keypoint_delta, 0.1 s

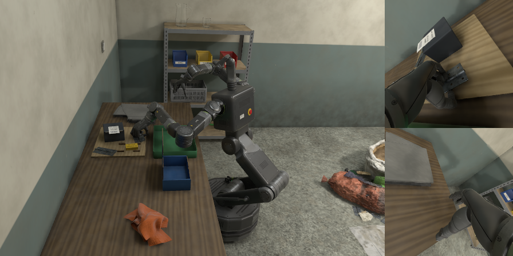R -54 825 2167, 0 100 0, -78 0 63, 96, tips 15 -12 123, 21 106 124, 4 106 125, -13 107 122, -28 104 102. L -288 959 1711, -1 100 0, 93 1 38, 21, tips 16 -20 107, 17 -67 107, 6 -43 74, -10 -40 66, -21 -39 60. Base. Camera 967, 2 46 89, 100 -4 0

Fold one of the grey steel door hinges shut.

R500500500 L496502499502498500511500503t500501500i500504501m500500500r500500500l500500500 B500500500
